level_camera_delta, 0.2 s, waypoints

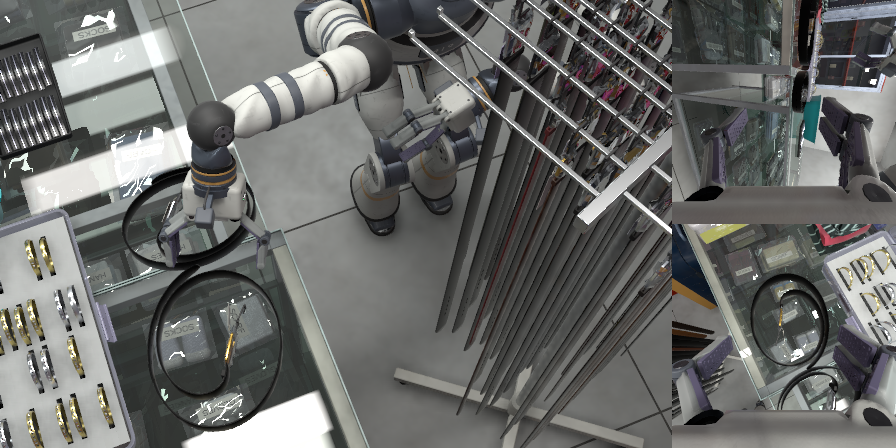R -198 1352 547, -5 85 -53, -100 0 10, 120. L 90 1504 826, -83 31 -46, -27 -95 -15, 91. Camera 1559, -1 91 41, 100 1 0

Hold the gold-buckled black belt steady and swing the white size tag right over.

done
